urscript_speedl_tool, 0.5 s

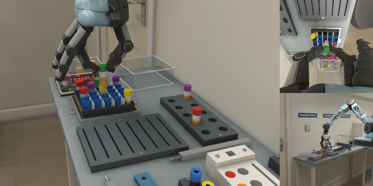R -85 242 709, -4 99 13, -95 0 -32, 15, tips 0 -20 175, 30 101 174, 0 18 177, -30 102 173. Camera 370, 1 41 91, 100 -1 0

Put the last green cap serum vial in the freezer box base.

speedl(in_tool([-0.007, 0.028, 0.048, -0.01, -0.01, -0.05]), a=5)
rq_move(254)
set_thumb([0.000, 0.000, 0.000])
set_index([0.000, 0.000, 0.000])
set_middle([0.000, 0.000, 0.000])
set_ring([0.000, 0.000, 0.000])
